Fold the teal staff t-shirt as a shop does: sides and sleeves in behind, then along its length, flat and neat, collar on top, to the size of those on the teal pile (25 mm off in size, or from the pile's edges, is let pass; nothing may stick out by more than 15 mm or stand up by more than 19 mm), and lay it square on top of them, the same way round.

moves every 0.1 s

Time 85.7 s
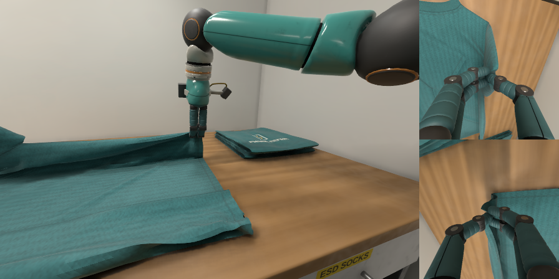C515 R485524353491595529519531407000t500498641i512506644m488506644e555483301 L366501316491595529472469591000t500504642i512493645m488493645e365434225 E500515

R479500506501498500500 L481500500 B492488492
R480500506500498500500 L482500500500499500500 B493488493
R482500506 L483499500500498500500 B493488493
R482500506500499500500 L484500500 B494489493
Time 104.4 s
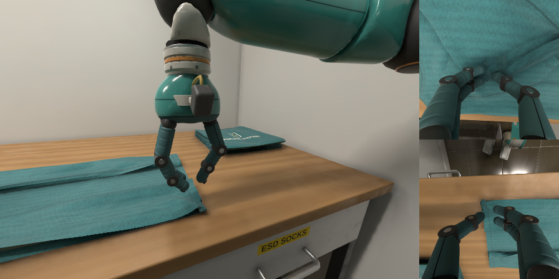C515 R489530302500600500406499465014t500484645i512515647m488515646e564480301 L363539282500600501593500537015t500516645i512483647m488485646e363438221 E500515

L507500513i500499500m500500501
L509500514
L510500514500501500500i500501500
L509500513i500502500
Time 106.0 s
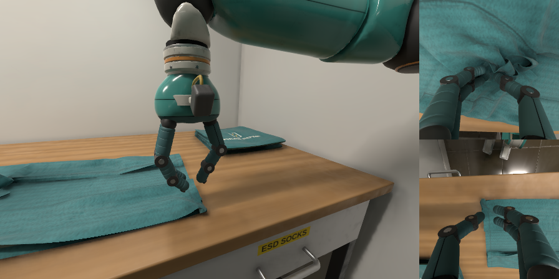C515 R489530302500600500406499465014t500484645i512515647m488515646e564480301 L379539305500600500594500534014t500516645i512486647m488485647e360454237 E500515

L510500513
L510499512
L510497511
L508493510i500499500
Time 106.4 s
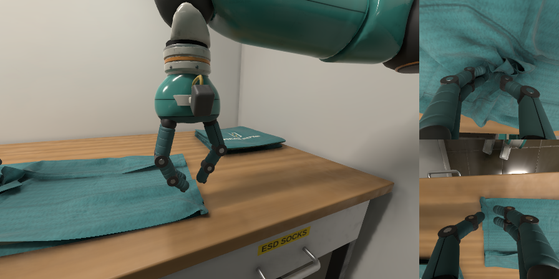C515 R489530302500600500406499465014t500484645i512515647m488515646e564480301 L383538310500600500594500534014t500516645i512486647m488485647e361458242 E500515

L510489512i500499500
L515485515
L519485517i500499500m500499500
L521488518i500499500
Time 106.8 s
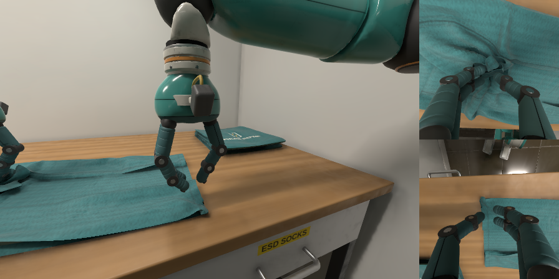C515 R489530302500600500406499465014t500484645i512515647m488515646e564480301 L389532316500600500594500534014t500516645i512485647m488485647e362461248 E500515

L522492517t500502500i500497500m500498500
L523495517500500501500
L525496517t500504500i500496500m500497500
L526497517
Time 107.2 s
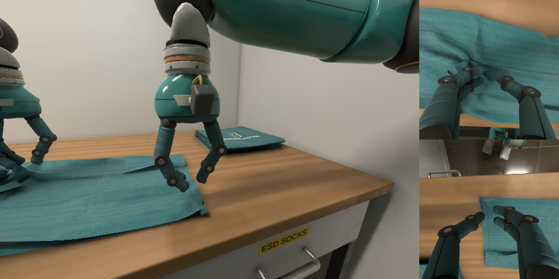C515 R489530302500600500406499465014t500484645i512515647m488515646e564480301 L400529324499600500594501534019t500518646i512482647m488483647e366466257 E500515

L526497516t500504500i500497500m500496500
L527497516500500501500
Rt500499500i500501500m500501500 L528497516t500503500i500497500m500496500
R501501501 L529498516e518504524
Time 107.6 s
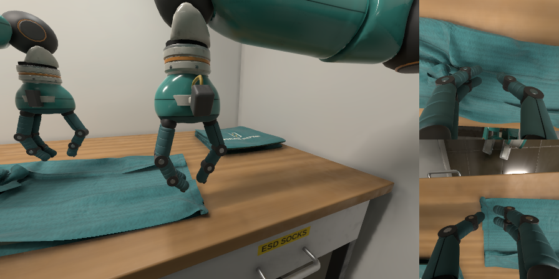C515 R489530302500600500406499465014t500484645i512515647m488515646e564480301 L412528331499600499594502534026t500522646i512479647m488479647e373470268 E500515

Rt500497500i500503500m500503500 L529498516t500503500i500496500m500497500
R501500501 L529498516
R501500501t500497500i500503500m500503500 L529499515500500501500t500504500i500496500m500497500
R501500501499500501500 L529498515
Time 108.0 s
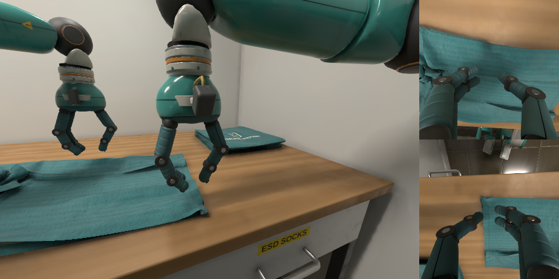C515 R489530302500600500406499465020t500481645i512518647m488518646e564480301 L424527338498600499594502534032t500525646i512476647m488476647e381472278 E500515

R501500501t500497500i500503500m500503500 L529498515t500504500i500496500m500496500
R501500502 L530499515
Rt500497500i500503500m500504500 L530500515500500501500t500503500i500497500m500496500
R501501501 L529500515i500498500
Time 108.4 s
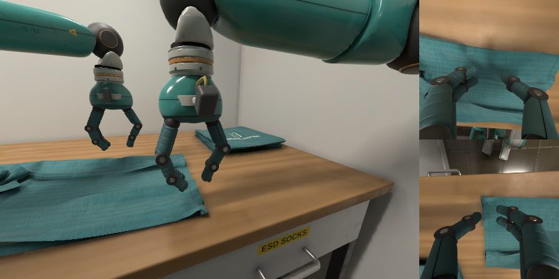C515 R490530303499600499406498465026t500478645i512521647m488521646e565480300 L437527344497600499594503534040t500529646i512472647m488472647e392473287 E500515

R501501501500500501500t500497500i500503500m500503500 L529500514
R501500501m500502500 L529500514
R501500501t500497500i500504500m500503500 L528501514
R501500502 L527503513
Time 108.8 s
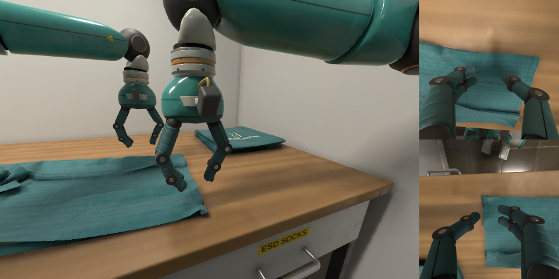C515 R490530303498600499406497465032t500475645i512524647m488524647e566480300 L450527351497600498594504534042t500530646i512471647m488470647e404474294 E500515

Rt500497500i500503500m500503500 L526504512
R501500501500500501500i500502500 L524504511
R501500501t500497500i500503500m500503500 L522503510
R501501501 L520503509
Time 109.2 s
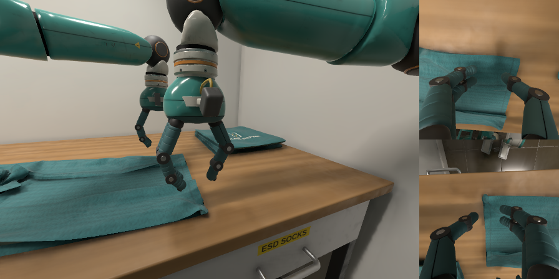C515 R491530304497600499406497465038t500472645i512527647m488527647e566480300 L461528356497600498594504534043t500530646i512471647m488470647e416475298 E500515

R501500501t500497500i500503500m500503500 L517503507
R501500501 L513503506
L510502505
L506501503
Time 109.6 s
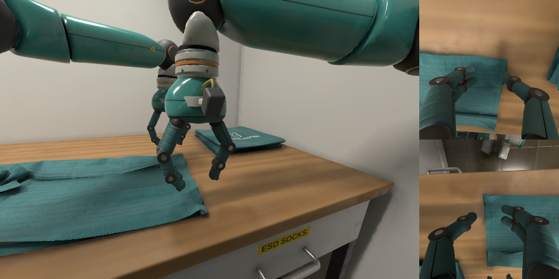C515 R491530304497600499406497465043t500469645i512529647m488529647e567480300 L467530358497600499594504534043t500530646i512471647m488470647e423475300 E500515

L503501501
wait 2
L500500500
hold
L499500499500499500500t500508500i500492500m500492500
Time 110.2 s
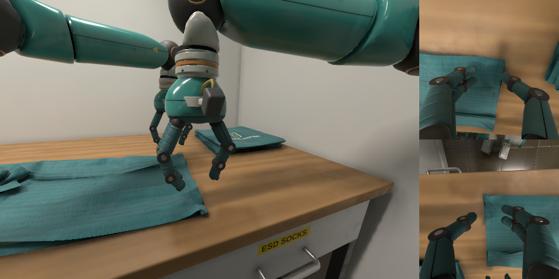C515 R491530304497600499406497465043t500469645i512530647m488530647e567480300 L468530359497600499594503534043t500531646i512471647m488470647e424475300 E500515

L497499498500498500500t500516500i500484500m500484500
L491498496500497500500t500523500i500476500m500477500
L486497493500495500500t500527500i500473500m500473500
L481496490500492500500t500529499i500472499m500474499
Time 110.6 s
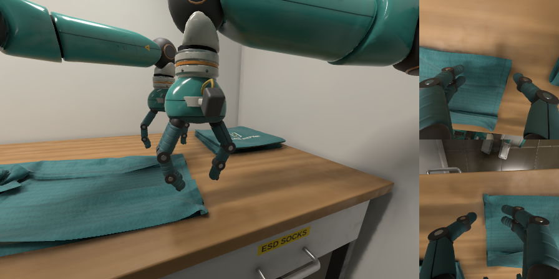C515 R491530304497600499406497465043t500469645i512530647m488530647e567480300 L463529356497600499592504540095t500557646i512445648m488445648e420475299 E500515

L476495488500490499500t500522500i500477499m500482500
L473494487500489499500m500486499
L470494485500488500500t500505500m500492499
L469493484500487500500
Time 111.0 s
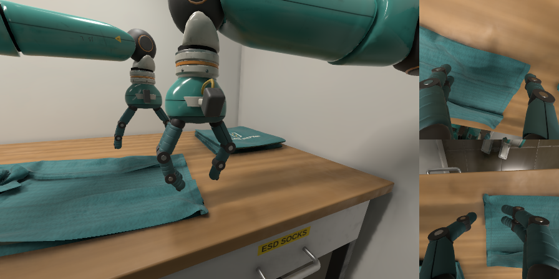C515 R491530304497600499406497465043t500469645i512530647m488530647e567480300 L451526350498600499583503555126t500574646i512426646m488427647e406474294 E500515

L468494484500487499500
L467494484500487499500
L467494484500487500500
L467495484500487500500
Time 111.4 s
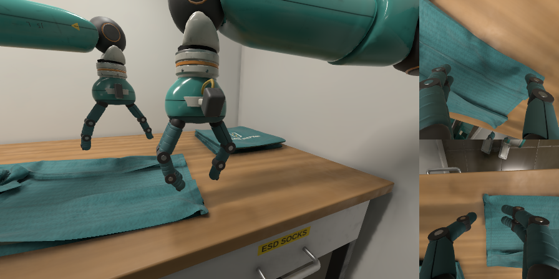C515 R491530304497600499406497465043t500469645i512530647m488530647e567480300 L437524343499600499571501571126t500575646i512426646m488426647e392473287 E500515

L467495484500487500500
L467496483500487499500
L467496483500487499500
L467497484500486500500
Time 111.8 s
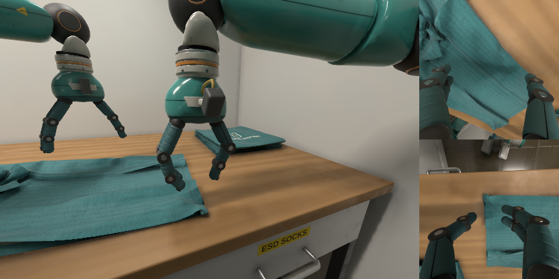C515 R491530304497600499406497465043t500469645i512530647m488530647e567480300 L422522336500600500555500583126t500575646i512426646m488426647e380471277 E500515

L467498484500486500500
L466499483500487500500
L465499483500488500500
L465500483500488500500
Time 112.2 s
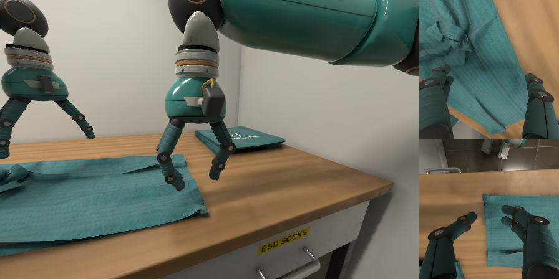C515 R491530304497600499406497465043t500469645i512530647m488530647e567480300 L407521328500600500537500593126t500575646i512426646m488426647e371467265 E500515

L466500483499488500500
L465501483499488500500
L464502482500488500500
L464503482500488500500
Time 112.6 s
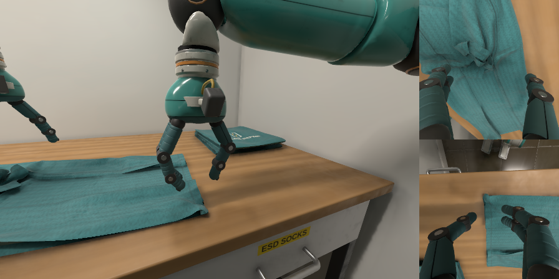C515 R491530304497600499406497465043t500469645i512530647m488530647e567480300 L391522321500600500520500598126t500575646i512426646m488426647e364462253 E500515

L465503482500488500500
L464503483500488500500
L464504482499488500500
L463505482499488500500
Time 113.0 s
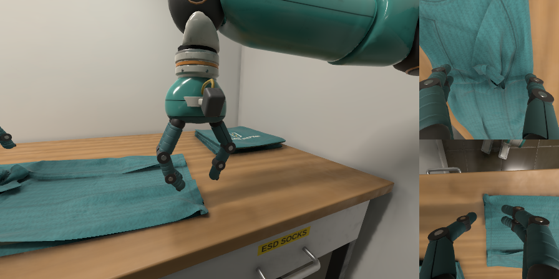C515 R491530304497600499406497465043t500469645i512530647m488530647e567480300 L376524313500600499502501600126t500575646i512426646m488426647e361456242 E500515

L463505482500488500500
L464505482500488500500
L465505482500489500500
L467505484500490500500
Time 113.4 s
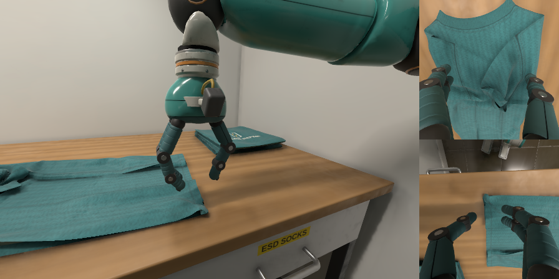C515 R491530304497600499406497465043t500469645i512530647m488530647e567480300 L360526305501600499484501599126t500575646i512426646m488426647e360450233 E500515

L469505485499490500500
L472505486499491501500
L475504487500492501500
L479503490500493500500
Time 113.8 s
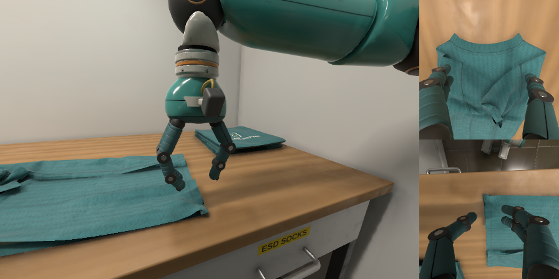C515 R491530304497600499406497465043t500469645i512530647m488530647e567480300 L348528299501600499471501596126t500575646i512426646m488426647e361447230 E500515

L483503492500494500500
L487502494500496500500
L492501496500497500500
L496503498
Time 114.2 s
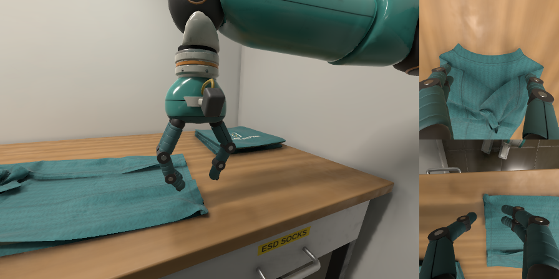C515 R491530304497600499406497465043t500469645i512530647m488530647e567480300 L343529297501600499465501594126t500575646i512426646m488426647e361446229 E500515

L498507499
L500511499
L500513500
L500514500
